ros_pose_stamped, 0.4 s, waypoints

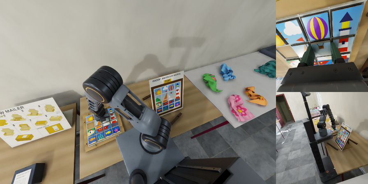R 373 229 40, 0 0 -100, -9 -100 0, 48. Base. Camera 5 131 753, 53 -29 -80, -48 -88 0
pose: {position: {x: 0.3729, y: 0.2289, z: 0.0401}, orientation: {x: -0.999, y: 0.047, z: 0.000, w: 0.000}}
gripper: {position: 0.0484}
base: {forward: 0.0000, left: 0.0000, turn_left: 0.000}

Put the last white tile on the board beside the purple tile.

pose: {position: {x: 0.3737, y: 0.2286, z: 0.0405}, orientation: {x: -0.999, y: 0.047, z: 0.000, w: 0.000}}
gripper: {position: 0.0634}
base: {forward: 0.0002, left: 0.0000, turn_left: 0.000}
